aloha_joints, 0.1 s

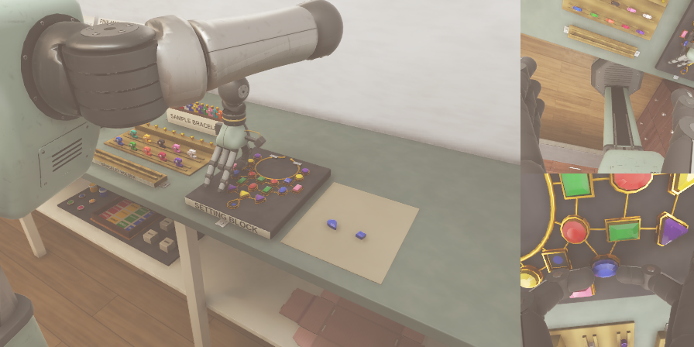R joints 93 34 -112 98 -71 3 -13, 510 -186 35, -6 1 -100, -97 24 6, 19, tips 0 -21 129, 23 90 139, 0 16 131, -23 89 140. L joints 152 5 -140 73 -84 69 -139, 542 142 494, 0 0 -100, 0 -100 0, 126, tips 0 76 145, 23 -74 147, 0 -74 147, -23 -74 147. Torso joints 728. Base. Camera -313 -558 589, 80 29 -53, 33 -94 -1
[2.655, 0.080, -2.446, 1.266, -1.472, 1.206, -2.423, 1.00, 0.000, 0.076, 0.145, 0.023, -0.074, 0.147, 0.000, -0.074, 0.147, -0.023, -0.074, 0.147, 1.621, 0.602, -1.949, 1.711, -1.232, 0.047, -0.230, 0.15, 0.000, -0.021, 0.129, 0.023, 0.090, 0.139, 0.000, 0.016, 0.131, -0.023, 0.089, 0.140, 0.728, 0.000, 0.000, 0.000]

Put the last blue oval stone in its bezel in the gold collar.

[2.655, 0.080, -2.446, 1.266, -1.472, 1.206, -2.422, 1.00, 0.000, 0.076, 0.145, 0.023, -0.074, 0.147, 0.000, -0.074, 0.147, -0.023, -0.074, 0.147, 1.617, 0.601, -1.950, 1.710, -1.229, 0.043, -0.230, 0.03, 0.000, -0.020, 0.128, 0.023, 0.095, 0.135, 0.000, 0.012, 0.129, -0.023, 0.089, 0.140, 0.728, 0.000, 0.000, 0.000]
